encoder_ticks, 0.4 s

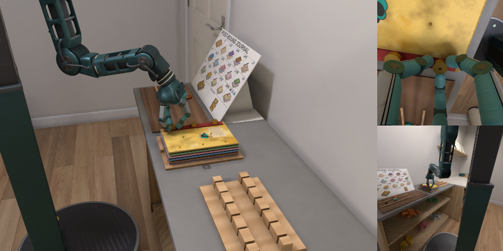R joints 45 1 103 7 -64 169, 352 -255 77, 0 -1 -100, -82 57 0, 25, tips 0 -21 152, 17 10 153, -19 11 153. Torso joints 785. Base. Camera -73 -1148 630, 42 76 -49, 88 -48 0
2559,2056,3219,2129,1319,3968,25,0,-21,152,17,10,153,-19,11,153,785,0,0,2048

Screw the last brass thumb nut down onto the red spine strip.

2568,2060,3216,2165,1309,3914,34,0,-25,152,22,12,153,-22,13,152,785,0,0,2048
